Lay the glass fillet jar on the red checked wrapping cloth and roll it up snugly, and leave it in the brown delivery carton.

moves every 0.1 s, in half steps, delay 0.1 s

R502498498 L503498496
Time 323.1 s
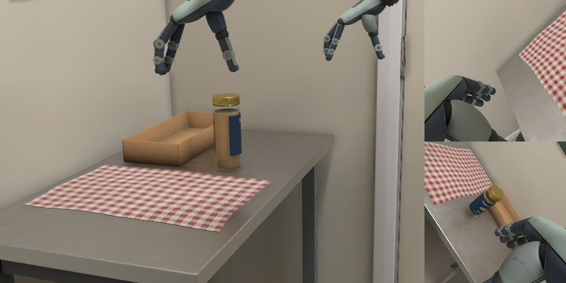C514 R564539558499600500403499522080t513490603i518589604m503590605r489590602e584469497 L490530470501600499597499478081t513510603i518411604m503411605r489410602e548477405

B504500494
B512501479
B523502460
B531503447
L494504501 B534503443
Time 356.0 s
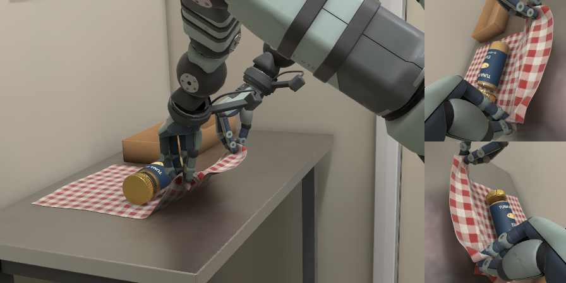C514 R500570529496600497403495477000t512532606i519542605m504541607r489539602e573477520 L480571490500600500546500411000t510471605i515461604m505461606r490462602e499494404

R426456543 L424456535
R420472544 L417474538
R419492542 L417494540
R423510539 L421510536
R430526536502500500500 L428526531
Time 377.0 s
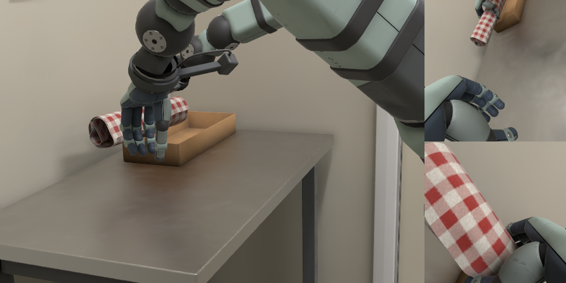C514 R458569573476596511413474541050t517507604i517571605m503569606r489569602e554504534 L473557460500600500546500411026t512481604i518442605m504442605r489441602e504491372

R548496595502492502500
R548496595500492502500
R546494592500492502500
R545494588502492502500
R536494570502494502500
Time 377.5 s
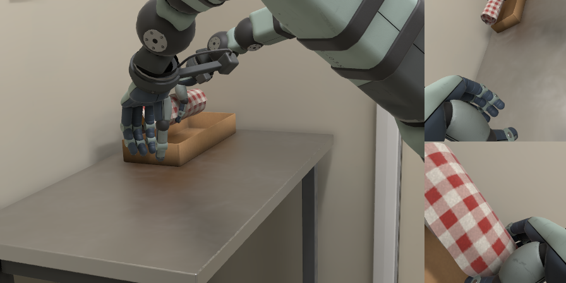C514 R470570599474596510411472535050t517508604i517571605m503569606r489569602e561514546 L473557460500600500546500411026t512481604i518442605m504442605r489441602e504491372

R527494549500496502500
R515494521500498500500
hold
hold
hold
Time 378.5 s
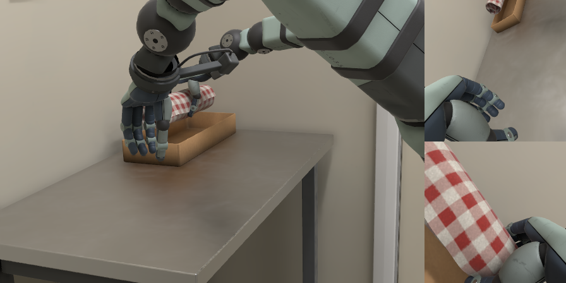C514 R474570608473596509410471532050t517508604i516571605m503569606r489569602e562520549 L473557460500600500546500411026t512481604i518442605m504442605r489441602e504491372

R505536497
R504542499
R505546497500500498500
R503540494
R501532494
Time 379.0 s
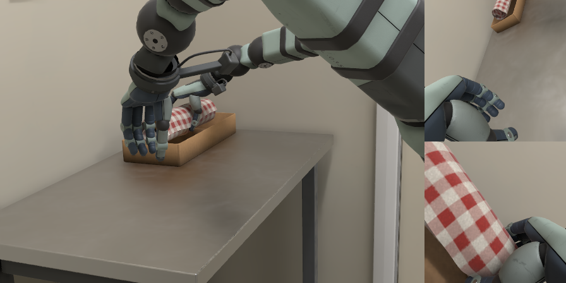C514 R474581609474596509410472532050t517508604i516571605m503569606r489569602e561526550 L473557460500600500546500411026t512481604i518442605m504442605r489441602e504491372

R503522494
R503512494
R503506494
hold
hold
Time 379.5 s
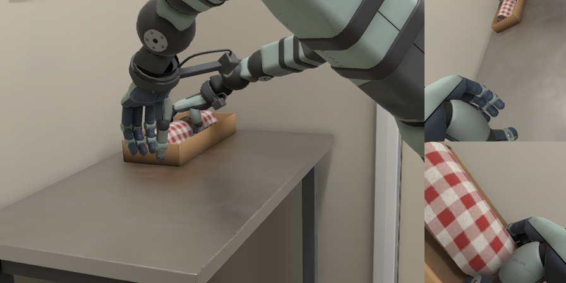C514 R474586608473596510410472532050t517508604i516571605m503569606r489569602e560530550 L474557460500600500546500411026t512481604i518442605m504442605r489441602e504491372

hold
R503500496t501546484
Rt499535493i501479498m501489498r500498500
Rt497509502i501498502m500503500r500508501
Rt496490501i501511501m500513500r500513500
Rt496486500i501511499m500514499r500514499
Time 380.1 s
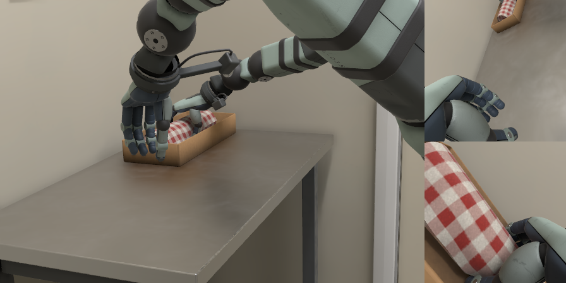C514 R474586608474596510410472532053t516508605i517575606m503572606r489573603e560530550 L474557460500600500546500411026t512481604i518442605m504442605r489441602e504491372

Rt496484499i500509499m500512499r500509499
Rt497486497i500505499m500505499
Rt498489497i500501500m500501500r500501500
R506504499t498492497i500498500m500499500
R507494497
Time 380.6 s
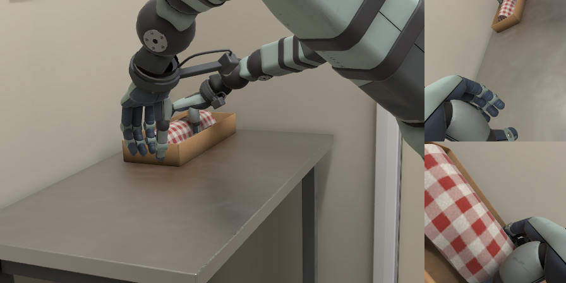C514 R474586608474596510410472532079t512494604i518585605m503585605r489584602e560530550 L473557460500600500546500411026t512481604i518442605m504442605r489441602e504491372

R509478497t499495499
R509452497t500501501
R511436494500500500500t502505502
R518426491t502506502
R524424488t501505501
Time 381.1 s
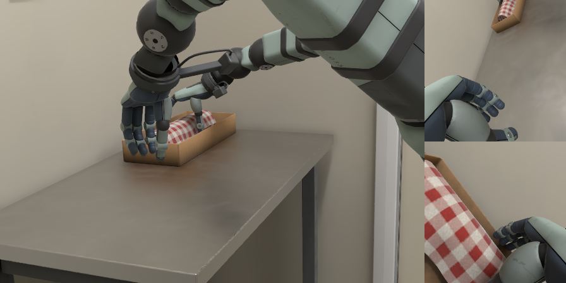C514 R475576608474596509410472532080t512491604i518584605m503584605r489584602e563519550 L474557460500600500546500411026t512481604i518442605m504442605r489441602e504491372

R537424482
R552424476t500501500
R561426473
R561428473
R548446477
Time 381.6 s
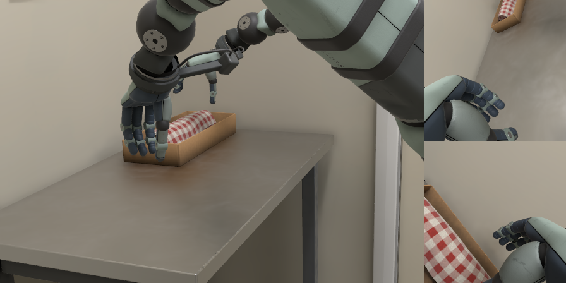C514 R487557602474596509410472532076t512495604i518584605m503584605r489584602e577498546 L474557460500600500546500411026t512481604i518442605m504442605r489441602e504491372

R533460483
R516480490
hold
hold
hold
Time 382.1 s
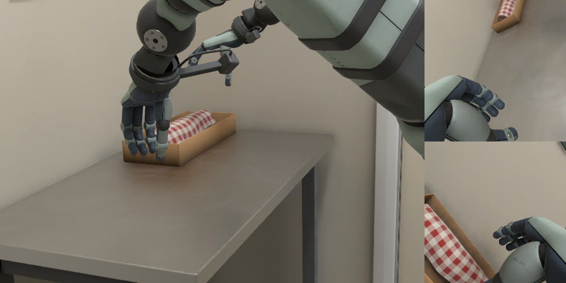C514 R492551600474596509409472532077t512495604i518584605m503584605r489584602e581494545 L473557460500600500546500411026t512481604i518442605m504442605r489441602e504491372

hold
hold
R501496494
hold
hold
hold
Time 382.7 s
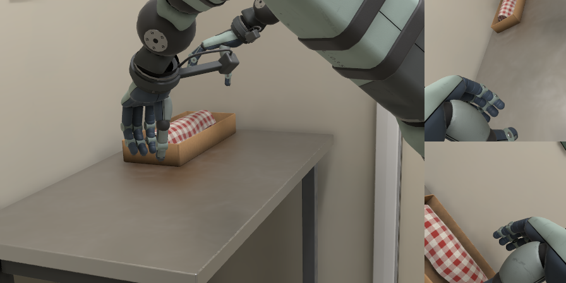C514 R492550599474596509409472532077t512495604i518584605m503584605r489584602e581493545 L473557460500600500546500411026t512481604i518442605m504442605r489441602e504491372

hold
hold
hold
hold
hold
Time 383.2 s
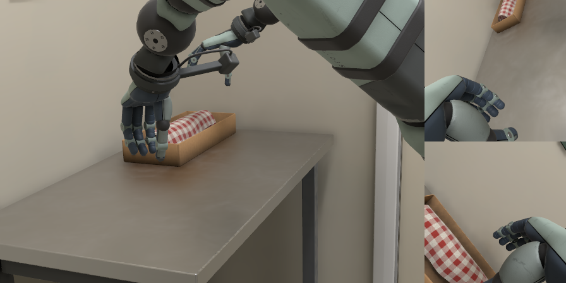C514 R492550599474596509409472532077t512495604i518584605m503584605r489584602e581493545 L473557460500600500546500411026t512481604i518442605m504442605r489441602e504491372

hold
hold
